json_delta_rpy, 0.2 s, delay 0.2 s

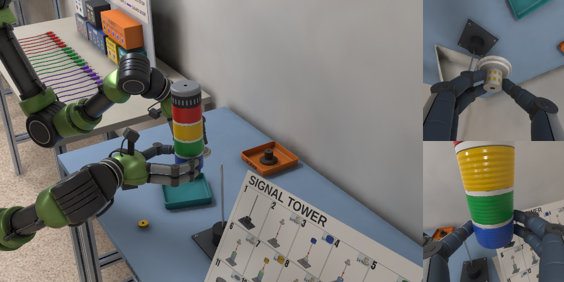R 596 -234 341, 93 35 -9, 36 -93 1, 49, tips 0 -33 145, 12 33 146, -12 33 146. L 613 22 228, 47 -27 -84, 49 87 -1, 17, tips 0 18 145, 12 -18 147, -12 -15 146. Base. Camera 653 -1173 923, -1 87 -50, 100 -1 -3

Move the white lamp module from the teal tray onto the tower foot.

{"right": {"grip": 0.28}, "left": {"position": {"x": 14.5, "y": -30.8, "z": 7.9}, "grip": 0.02}}
